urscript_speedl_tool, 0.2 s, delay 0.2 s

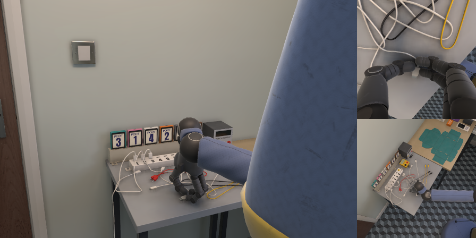R 54 596 941, 3 99 11, 78 5 -63, 3, tips 0 -14 159, 15 7 156, -15 17 161. Base. Camera 602, 1 31 95, 100 -4 0

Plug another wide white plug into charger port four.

speedl(in_tool([-0.001, 0.002, 0.009, -0.03, -0.03, 0.03]), a=5)
rq_move(255)
set_thumb([0.000, 0.000, 0.000])
set_index([0.000, 0.003, 0.006])
set_middle([0.000, -0.005, -0.001])
set_base([0.000, 0.000, 0.00])
